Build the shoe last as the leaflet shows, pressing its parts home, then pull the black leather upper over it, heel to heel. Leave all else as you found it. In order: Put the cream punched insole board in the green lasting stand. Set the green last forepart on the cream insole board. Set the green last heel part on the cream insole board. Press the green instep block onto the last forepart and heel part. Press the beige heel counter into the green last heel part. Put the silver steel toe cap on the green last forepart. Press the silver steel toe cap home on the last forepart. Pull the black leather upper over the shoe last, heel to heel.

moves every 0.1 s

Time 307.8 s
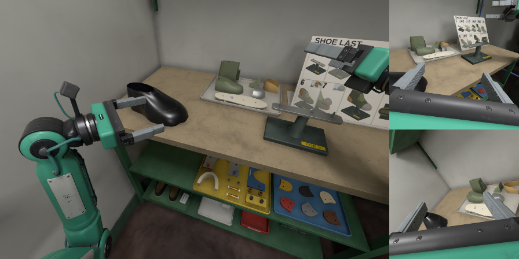C542 R573533354461507592586539533110e644601271 L472564338584511553552510415110e421646282 E500542

R499499499 L499499499
E491497
E470490
E449483
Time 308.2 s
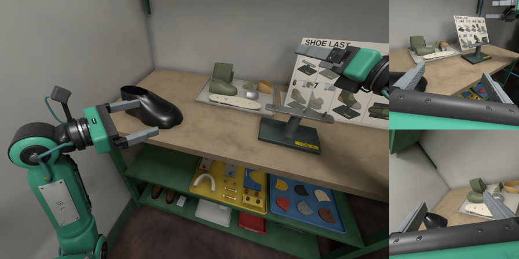C541 R566534358456507589584539538110e641601279 L465564336581511558557510419110e418647277 E497541

E441480
E454484
hold
hold
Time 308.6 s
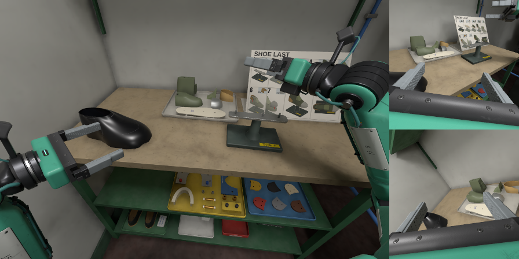C537 R541535368440507580575539553110e630602304 L446566328569511572571510431110e411648261 E486537

hold
hold
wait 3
R499497498 L499498499
R499493498e500494500 L499494499e501495499
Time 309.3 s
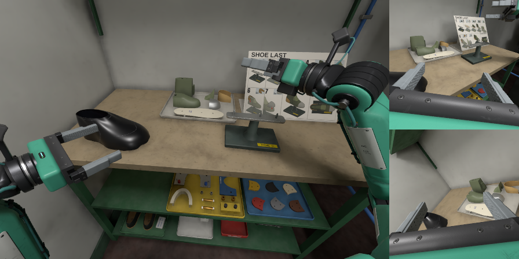C537 R540535368440507579575539553110e629602305 L446566328568511572572510431110e410648260 E486537

R499488499e500489500 L499488499e501489499
R500483499e499485499 L500484498e501484498
R500480498e499482500 L500480498e500481499
R499476498e499477501 L499476499e499477501
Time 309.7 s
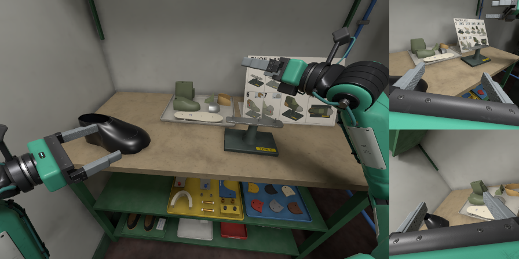C537 R541535368440507579575539553110e629602305 L446566328568511572572510431110e410648260 E486537

R499472498e499474503 L499472499e498475505
R499471499e499474504 L499472499e498475506
R499474499e499477502 L500475499e499477503
R499477499e499479500 L500478499e500478499
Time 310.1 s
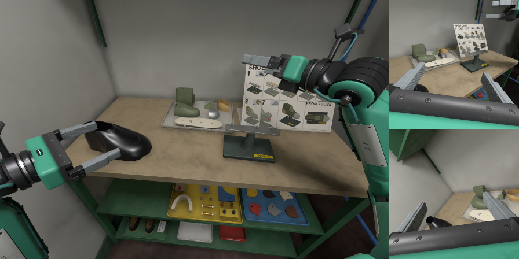C537 R540533368440507579575539553110e629601306 L446564328568511572572510431110e410647262 E486537

R500478498e500479499 L499478498e501479498
R499477498e500479500 L499477498e500479499
R499476498e499478501 L499476499e500478501
R499477499e499479500 L499478499e501478500
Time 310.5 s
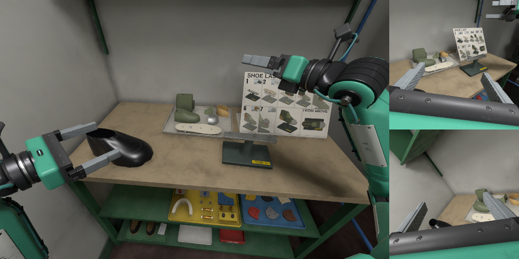C537 R540533368440507579575539553110e629601306 L446564328568511572572510431110e410647262 E486537

R499478499e500479500 L499478499e501479500
R499478499e500479500 L500478498e500479499
R500476498e499478501 L500477498e500478500
R500478498e499480500 L499478498e500479499
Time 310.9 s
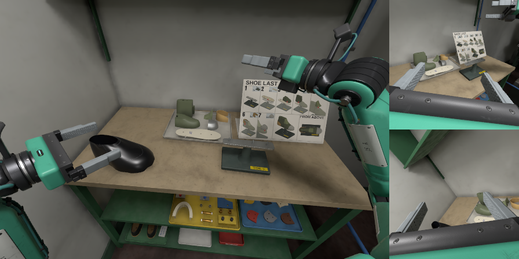C537 R540533368440507579575539553110e629601306 L446564327568511572572510431110e410647262 E486537

R499477498e499479501 L499477499e500478501
R499478499e499479500 L499478499e500479499
R499477499e500479500 L499478499e501479499
R499478498e500479500 L499478498e501479499
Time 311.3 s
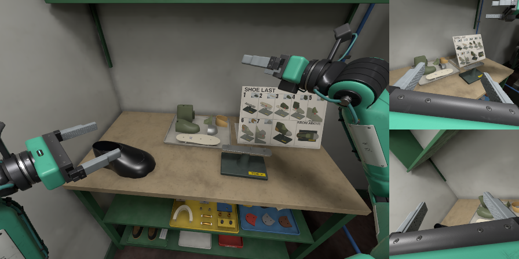C537 R541534368440507579575539553110e629601305 L446564328568511572572510431110e410647262 E486537

R499477498e499479500 L499477498e500479500
R499477498e499479501 L499477499e500478500
R499476499e499478501 L499477499e500478500
R499477498e500478500 L500478499e501478500
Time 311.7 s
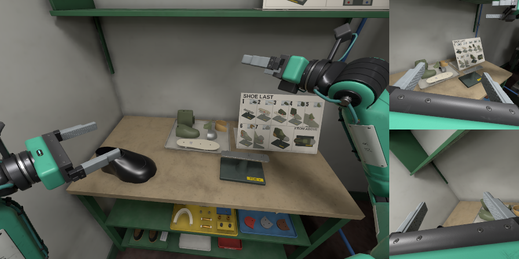C537 R540533368440507579575539553110e629601306 L446564328568511572572510431110e410647262 E486537

R500478498e500479500 L500478498e501479499
R500478498e499480500 L499478498e500479499
R499478499e499480500 L499478498e500479499
R499480499e499481499 L499481499e502481496
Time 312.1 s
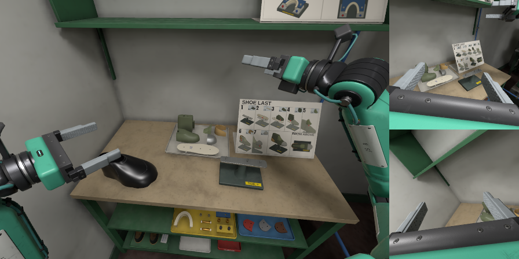C537 R541534368440507579575539553110e629601305 L446564327568511572572510431110e410647261 E486537

R499485498e500485497 L499485499e504484494
R499489498e500490498 L499490499e503490496
L499495498e501496499
Le499499501
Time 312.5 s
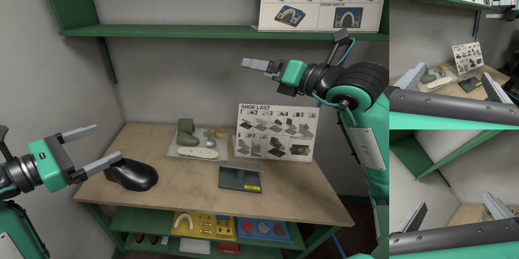C537 R540535368440507579575539553110e629603304 L446566328568511572572510431110e411648260 E486537

hold
hold
hold
hold
B502500494
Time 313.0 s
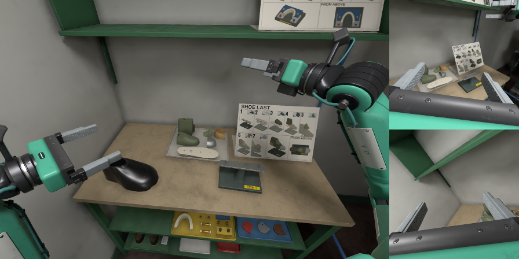C537 R540535368440507579575539553110e629602304 L446566327568511572572510431110e410648260 E486537

B507499481
B512497464
B517495450
B521494438
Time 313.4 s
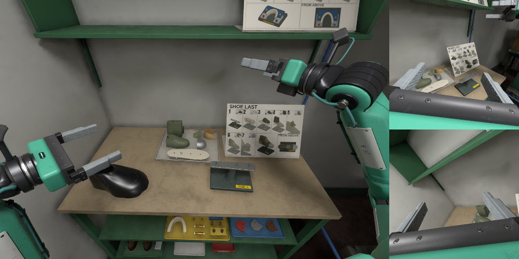C537 R540535368440507580575539553110e631602303 L446566328568511572572510431110e412648263 E486537

L502499499 B524494430
B524493426
B524493428
B523494432
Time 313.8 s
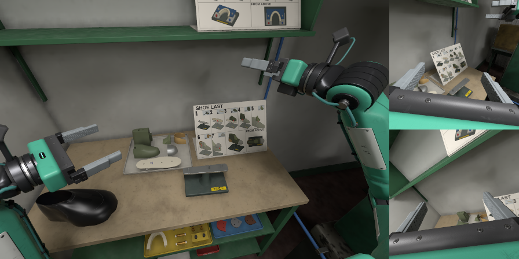C537 R540535368440507579575539553110e629602304 L446566327568511572572510431110e411648260 E486537

B520495441
B515496453
B510497469
B505499485
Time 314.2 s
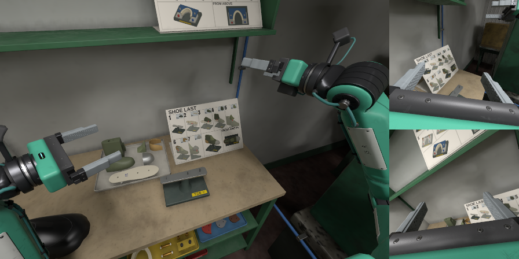C537 R540535367440507579575539553110e629602303 L446566327568511572572510431110e410648259 E486537

hold
B500500499
B501500497
B502500495
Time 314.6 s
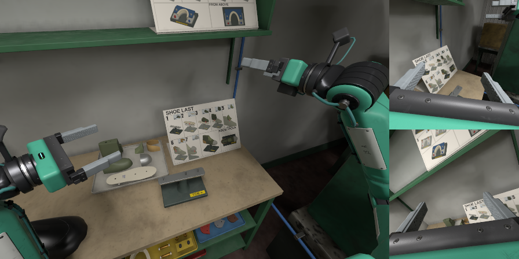C537 R540535368440507579575539554110e629602305 L446566327568511572572510431110e411648260 E486537

B503499493
B503499492
B503499491
B503499489
